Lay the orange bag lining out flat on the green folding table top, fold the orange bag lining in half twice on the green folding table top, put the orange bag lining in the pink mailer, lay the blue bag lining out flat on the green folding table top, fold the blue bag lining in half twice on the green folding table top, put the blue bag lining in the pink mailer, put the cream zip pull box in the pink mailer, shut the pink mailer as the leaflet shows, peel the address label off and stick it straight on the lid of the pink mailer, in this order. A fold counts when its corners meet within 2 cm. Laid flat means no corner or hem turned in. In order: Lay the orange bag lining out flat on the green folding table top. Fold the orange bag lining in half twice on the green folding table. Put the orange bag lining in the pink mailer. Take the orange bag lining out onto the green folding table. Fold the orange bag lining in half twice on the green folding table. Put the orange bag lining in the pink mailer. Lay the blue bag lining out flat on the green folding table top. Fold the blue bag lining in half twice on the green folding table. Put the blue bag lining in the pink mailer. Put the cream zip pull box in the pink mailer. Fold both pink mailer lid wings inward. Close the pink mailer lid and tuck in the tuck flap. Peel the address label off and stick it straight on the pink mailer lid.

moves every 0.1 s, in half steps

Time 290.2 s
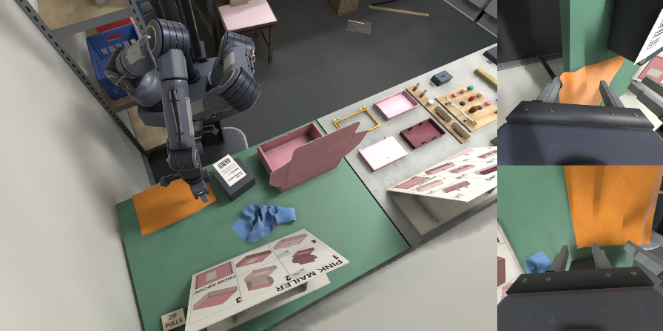C563 R455716330506599490458511590046e445610398 L442729360500578437536442427076e491628372

L503486492
L504490496
hold
hold
L500500502500500500491
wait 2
L498498500
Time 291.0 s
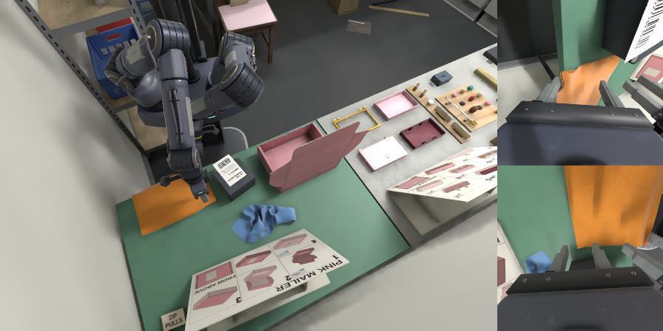C563 R455716330506599490458511590046e445610398 L443728359500578437536442427076e493626373

hold
hold
hold
hold
L500500502500500500491
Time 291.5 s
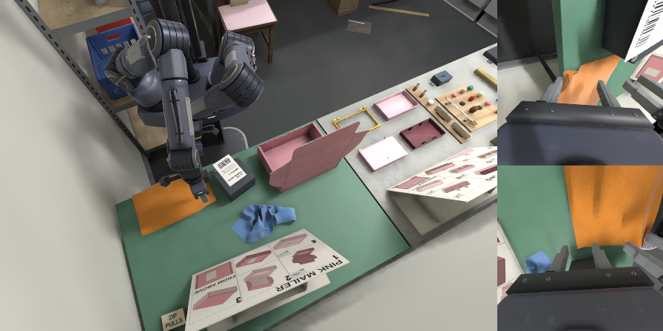C563 R455716330506599490458511590046e445610398 L443728359500578437536442427067e493626373

L499502506
L497504508500500500491
L495506509
L495506509500500500491
L495506511
